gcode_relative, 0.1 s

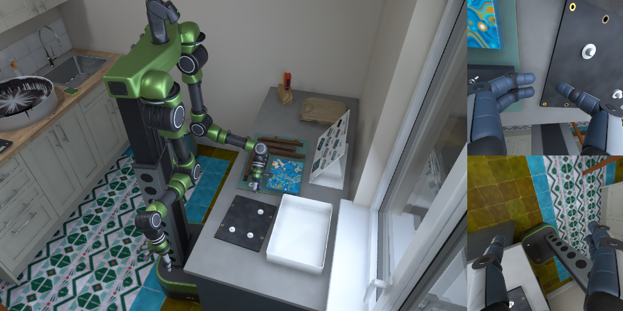R 20 -493 196, -35 -1 -94, -89 32 33, 126, tips 0 -75 146, 12 74 147, -12 74 147. L 399 46 67, -1 -15 -99, -13 -98 15, 28, tips 0 23 130, 12 -22 131, -12 -22 131. Base. Camera 491 -1180 1443, -12 73 -67, 99 14 -3

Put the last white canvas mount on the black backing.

T2 G91 G1 X-8.6 Y20.2 Z-0.3 A0.0 B0.0 C0.0 S28.3
